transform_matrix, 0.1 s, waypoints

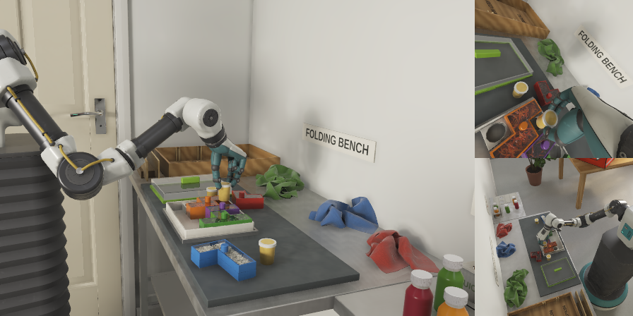R 539 -353 109, 0 1 -100, 95 30 0, 30, tips 15 22 125, 24 68 126, 6 67 126, -10 42 58, -22 41 52. Base. Camera -13 -1327 421, 51 84 -21, 86 -51 3
matrix: -0.300 0.954 0.001 0.539 0.954 0.300 0.006 -0.353 0.006 0.003 -1.000 0.109; gripper: 0.030; thumb: 0.015 0.022 0.125; index: 0.024 0.068 0.126; middle: 0.006 0.067 0.126; ring: -0.010 0.042 0.058; little: -0.022 0.041 0.052
base: 0.000 0.000 0.000

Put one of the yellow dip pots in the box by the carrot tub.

matrix: -0.308 0.951 0.000 0.541 0.951 0.308 -0.004 -0.354 -0.004 -0.002 -1.000 0.105; gripper: 0.015; thumb: 0.016 0.029 0.123; index: 0.023 0.063 0.125; middle: 0.006 0.065 0.125; ring: -0.010 0.042 0.057; little: -0.021 0.041 0.052
